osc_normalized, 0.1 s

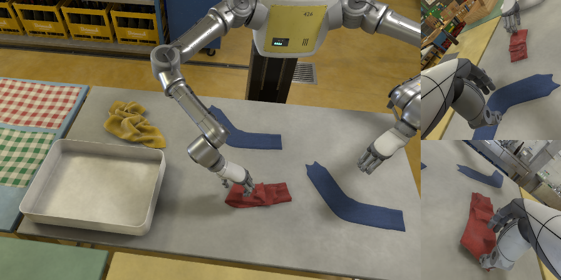R 696 -240 59, 3 8 -100, 26 96 9, 56, tips 13 15 134, 24 87 136, 6 87 135, -11 87 131. L 666 203 175, -1 -1 -100, -59 81 0, 44, tips 14 -21 134, 25 -81 135, 7 -81 135, -11 -81 131. Base. Camera 1276 -343 1065, -62 1 -79, 0 100 1

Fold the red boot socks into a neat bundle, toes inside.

[-0.005, -0.002, -0.060, 0.012, -0.011, 0.014, -0.08, 0.000, 0.000, 0.000, 0.000, 0.000, 0.000, 0.000, 0.000, 0.000, 0.000, 0.000, 0.000, 0.000, 0.000, 0.000, 0.000, 0.000, 0.000, 0.14, 0.000, 0.000, 0.000, 0.000, 0.000, 0.000, 0.000, 0.000, 0.000, 0.000, 0.000, 0.000, 0.000, 0.000, 0.000]
